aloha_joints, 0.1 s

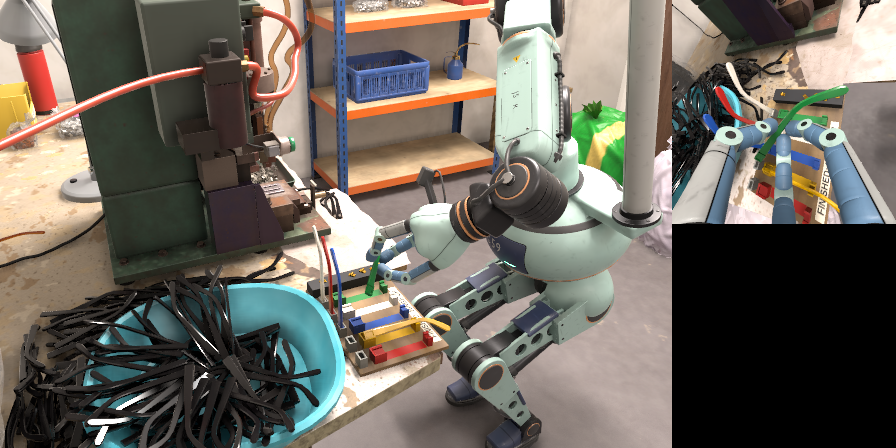R joints -49 30 87 -62 80 -78, 492 260 102, 49 -61 -62, -69 16 -71, 9, tips 0 -17 148, 9 5 146, -9 5 146. Torso joints 50. Base. Camera 848 926 593, -34 -80 -49, -92 40 -3
[-0.859, 0.530, 1.521, -1.087, 1.395, -1.355, 0.06, 0.000, -0.017, 0.148, 0.009, 0.005, 0.146, -0.009, 0.005, 0.146, 0.050, 0.000, 0.000, 0.000]

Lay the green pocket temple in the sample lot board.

[-0.788, 0.486, 1.496, -0.899, 1.326, -1.239, 0.04, 0.000, -0.014, 0.147, 0.010, 0.004, 0.146, -0.010, 0.003, 0.146, 0.050, 0.000, 0.000, 0.000]
